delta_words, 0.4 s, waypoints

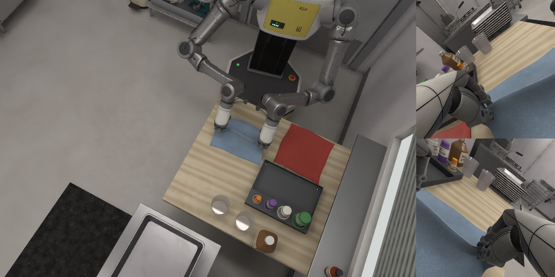R 141 1512 651, 2 100 -1, -36 -1 -93, 1, tips 16 38 135, 25 54 136, 7 56 135, -11 51 132. L 331 1511 572, 4 100 -1, 32 0 95, 2, tips 17 -40 135, 25 -58 135, 6 -57 136, -11 -51 131. Base. Camera 1578, 4 93 37, 100 -4 0

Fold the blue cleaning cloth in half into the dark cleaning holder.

R right 3 up 31 near 6 tipaway 0 close 1t502521493i497488495m500495498r500500500 L right 3 up 30 near 6 cw 1 close 2t503478492i498510496m500507496r500500500
